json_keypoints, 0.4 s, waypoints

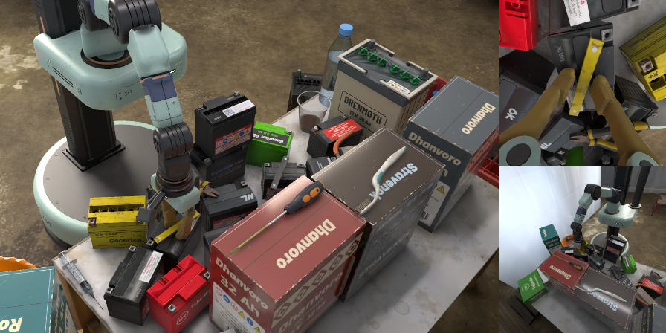R 395 -101 100, 0 0 -100, -100 0 0, 22. Camera 898 -480 915, -46 52 -72, 70 71 7
{"arm": {"points": [395.0, -100.2, 219.8, 415.9, -100.6, 99.8, 374.3, -100.5, 99.8]}}

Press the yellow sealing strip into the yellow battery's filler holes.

{"arm": {"points": [395.1, -100.1, 218.2, 410.0, -100.6, 98.2, 380.2, -100.5, 98.2]}}
